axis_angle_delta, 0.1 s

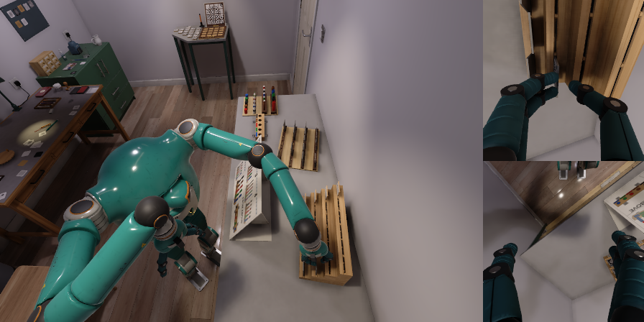R 352 -119 366, 0 0 -100, 0 100 0, 126, tips 0 -75 146, 12 74 147, -12 74 147. L 675 174 144, 26 13 -96, 84 45 29, 14, tips 0 16 145, 12 -15 147, -12 -15 146. Base. Camera 686 -172 1041, -45 48 -76, 79 61 -8

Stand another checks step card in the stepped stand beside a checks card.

right position: 0.0 0.0 0.0
left position: -1.4 2.3 2.4; rotation: -0.25 0.94 0.24 0.1; gripper: 1.4; thumb: 0.0 0.0 0.0; index: 0.0 0.0 0.0; middle: 0.0 0.0 0.0
base: 0.0 0.0 0.0
